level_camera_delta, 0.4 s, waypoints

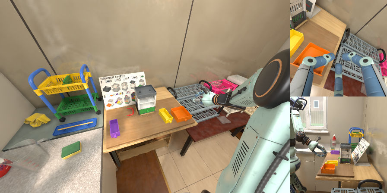R 367 434 543, -24 57 79, 95 -1 30, 22, tips 0 -19 147, 16 9 146, -16 9 146. Base. Camera 653, 0 61 79, 100 0 0

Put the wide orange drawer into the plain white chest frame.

R498660502499500501501t500499500i500500500m500500500 B500500500
